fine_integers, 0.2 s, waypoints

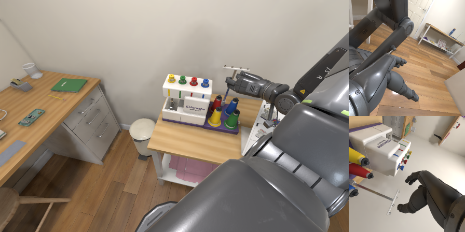R 275 -567 1071, 61 -72 -33, 77 64 0, 71, tips 15 4 124, 23 90 126, 7 90 125, -10 40 66, -21 39 59. L -83 334 539, -77 44 -47, 51 86 -3, 96, tips 15 12 123, 21 -106 124, 4 -106 125, -13 -107 122, -28 -104 102. Base. Head -37 49. Camera 58 -49 1418, 51 -40 -76, -61 -80 1
27528,-56706,107107,8254,17681,-5830,7141,1516,377,12403,2336,9011,12561,681,9026,12502,-960,4011,6574,-2136,3905,5936,-8267,33403,53944,-5596,-19930,-3023,9600,1504,1199,12308,2111,-10566,12424,402,-10620,12530,-1256,-10690,12154,-2815,-10436,10223,0,0,0,-6499,8508

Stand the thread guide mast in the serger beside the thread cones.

done
